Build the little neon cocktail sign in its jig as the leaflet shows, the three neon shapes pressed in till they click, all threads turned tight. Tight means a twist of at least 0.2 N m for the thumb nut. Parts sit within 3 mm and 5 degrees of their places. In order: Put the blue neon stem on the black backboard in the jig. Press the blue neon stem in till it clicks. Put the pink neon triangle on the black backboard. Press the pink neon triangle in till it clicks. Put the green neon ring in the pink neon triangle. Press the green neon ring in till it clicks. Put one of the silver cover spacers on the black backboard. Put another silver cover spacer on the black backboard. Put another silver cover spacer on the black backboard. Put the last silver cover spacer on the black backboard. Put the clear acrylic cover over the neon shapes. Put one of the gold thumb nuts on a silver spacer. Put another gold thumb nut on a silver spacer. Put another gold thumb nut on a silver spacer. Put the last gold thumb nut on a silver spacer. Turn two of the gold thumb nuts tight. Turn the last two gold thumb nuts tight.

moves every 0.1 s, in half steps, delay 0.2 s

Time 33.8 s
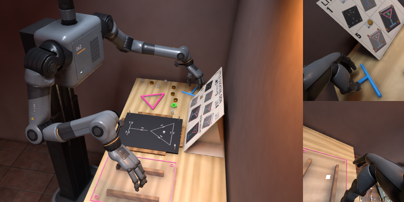C536 R479709418500600500579500439096t517487622i529606623m506607625r482607621e384697464 L569736615500600500415500552040t517481624i526425625m506425625r487460567e461676635

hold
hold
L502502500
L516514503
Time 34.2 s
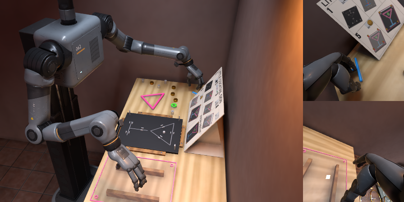C536 R479709418500600500579500439096t517487622i529606623m506607625r482607621e384697464 L569736615500600500415500552040t517481624i526425625m506425625r487460567e461676635

L532528505
L528542503
L512548502500498500500
L502540500
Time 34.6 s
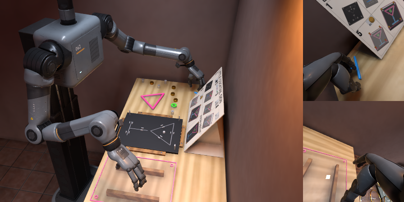C536 R478709418500600500579500439096t517487622i529606623m506607625r482607621e384697464 L572739615500600500415500552040t517481624i526425625m506425625r487460567e465677633

L496532502
L494532504i500497501
L494532504i500496502
hold
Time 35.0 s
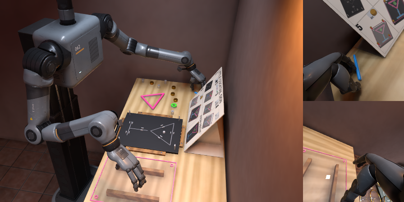C536 R478709417500600500579500439096t517487622i529606623m506607625r482607621e384697464 L574744615502600499414503551038t517481624i526428624m506425625r487460567e468678629

Li500494502
L492528504
L494512504i501492502
L498492502502500504500
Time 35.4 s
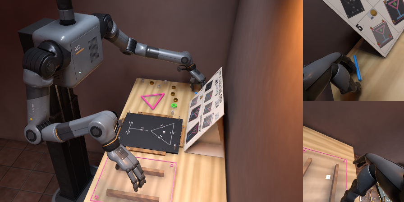C536 R478709417500600500579500439096t517487622i529606623m506607625r482607621e384697464 L575744615503600498414504551038t516481624i526429624m506425625r487460567e468678629

L502474500
L504454498500500500500i500498500
L500448498500500498500i500503499
L500454498i500504499
